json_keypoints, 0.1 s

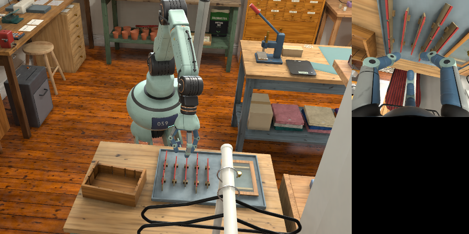R 537 -82 133, 30 -15 -94, 62 78 7, 49, tips 0 -32 147, 28 16 146, -28 16 146. Base. Camera 1487 -476 988, -77 29 -56, 33 94 3
{"arm": {"points": [501.2, -63.6, 246.0, 516.1, -108.7, 130.6, 558.6, -55.1, 135.5], "thumb": [0.0, -32.4, 146.7], "index": [27.9, 16.2, 146.5], "middle": [-27.9, 16.3, 146.5]}, "base": [0.0, 0.0, 0.000]}

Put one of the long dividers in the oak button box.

{"arm": {"points": [512.6, -29.0, 226.3, 537.7, -78.1, 114.4, 570.1, -17.7, 116.1], "thumb": [0.0, -32.9, 146.6], "index": [27.6, 16.1, 146.9], "middle": [-27.6, 16.2, 146.9]}, "base": [0.0, 0.1, 0.000]}
